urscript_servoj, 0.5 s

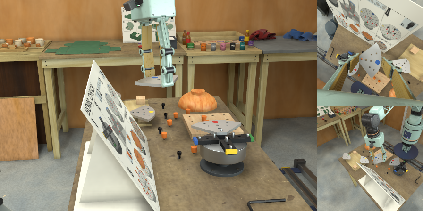R joints -10 52 51 10 79 -16, 1003 224 223, -6 15 -99, 39 -91 -17, 87. Torso joints 30. Base. Camera 1117 1251 507, -11 -94 -34, -99 11 -1
servoj([-0.1713, 0.9080, 0.8981, 0.1660, 1.3720, -0.2710])
rq_move(129)
set_torso([0.030])
set_base([0.000, 0.000, 0.0000])

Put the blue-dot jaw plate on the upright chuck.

servoj([-0.2833, 0.8985, 0.9288, 0.1299, 1.4299, -0.7433])
rq_move(142)
set_base([0.000, 0.000, 0.0002])
